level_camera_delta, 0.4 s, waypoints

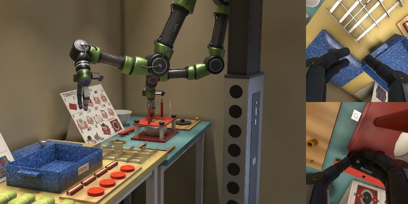R -17 431 2271, -1 100 0, 16 0 -99, 18, tips 0 -18 144, 12 19 146, -12 16 146. L -283 282 1650, 0 100 0, 36 0 -93, 27, tips 0 23 145, 12 -21 147, -12 -21 147. Base. Camera 536, 0 16 99, 100 0 0

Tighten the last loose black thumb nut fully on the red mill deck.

R501501500500579500484t500532483i500473488m500476489 L500500500t500500501i500500500m500500500 B500500500
